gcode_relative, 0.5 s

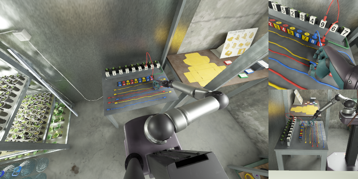R 510 -197 3, -2 39 -92, 100 5 1, 11, tips 18 28 107, 18 65 108, 6 43 75, -10 40 66, -21 39 59. Base. Head -12 58. Camera 9 136 854, 52 -11 -85, -21 -98 0

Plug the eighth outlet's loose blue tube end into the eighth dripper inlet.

G91 G1 X20.1 Y1.7 Z0.0 A0.0 B0.0 C0.0 S11.3
